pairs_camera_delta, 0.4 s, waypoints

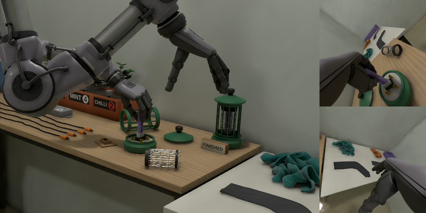R 80 -44 1057, -3 97 25, 99 0 13, 96, tips 15 -12 123, 26 105 124, 5 106 125, -16 106 122, -40 102 103. L -70 39 1621, 29 91 31, -80 5 59, 11, tips 15 -39 122, 22 -64 125, 5 -65 125, -12 -60 122, -31 -61 109. Base. Camera 1362, 4 -97 -25

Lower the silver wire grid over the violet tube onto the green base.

R: position x=+0 y=+0 z=+0 | L: position x=-2 y=-44 z=-19 rotation rx=+0.8 ry=+2.6 rz=+0.2 grip=+36 thumb thumb_x=+0 thumb_y=+23 thumb_z=+3 index index_x=+1 index_y=-16 index_z=+1 middle middle_x=+0 middle_y=-16 middle_z=+0 ring ring_x=-2 ring_y=-19 ring_z=+0 little little_x=-4 little_y=-19 little_z=+0 | base forward=+0 left=+0 turn_left=+0.0
